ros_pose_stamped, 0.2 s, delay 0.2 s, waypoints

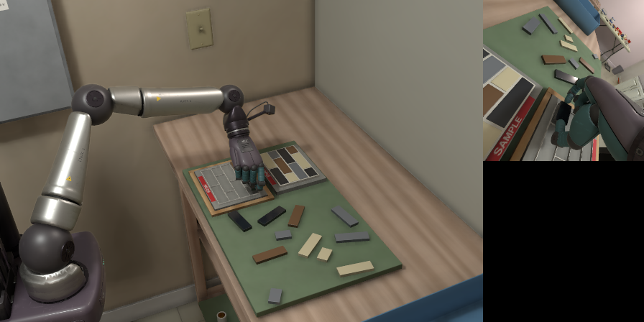R 567 181 46, -4 -5 -100, 16 -99 4, 20, tips 17 22 107, 17 70 108, 6 45 62, -10 43 56, -22 41 51. Base. Camera 344 -1052 969, 13 82 -56, 98 -20 -7
pose: {position: {x: 0.5672, y: 0.1812, z: 0.0458}, orientation: {x: 0.996, y: 0.082, z: -0.022, w: 0.023}}
gripper: {position: 0.0204}
thumb: {thumb_x: 0.0169, thumb_y: 0.0222, thumb_z: 0.1066}
index: {index_x: 0.0171, index_y: 0.0702, index_z: 0.1078}
middle: {middle_x: 0.0063, middle_y: 0.0451, middle_z: 0.0624}
ring: {ring_x: -0.0101, ring_y: 0.0425, ring_z: 0.0560}
little: {little_x: -0.0218, little_y: 0.0415, little_z: 0.0507}
base: {forward: 0.0000, left: 0.0000, turn_left: 0.000}

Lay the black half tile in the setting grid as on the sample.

pose: {position: {x: 0.5645, y: 0.1804, z: 0.0420}, orientation: {x: 0.996, y: 0.077, z: -0.020, w: 0.026}}
gripper: {position: 0.0049}
thumb: {thumb_x: 0.0168, thumb_y: 0.0277, thumb_z: 0.1045}
index: {index_x: 0.0181, index_y: 0.0629, index_z: 0.1054}
middle: {middle_x: 0.0063, middle_y: 0.0443, middle_z: 0.0630}
ring: {ring_x: -0.0097, ring_y: 0.0414, ring_z: 0.0571}
little: {little_x: -0.0214, little_y: 0.0415, little_z: 0.0506}
base: {forward: -0.0005, left: 0.0004, turn_left: 0.000}
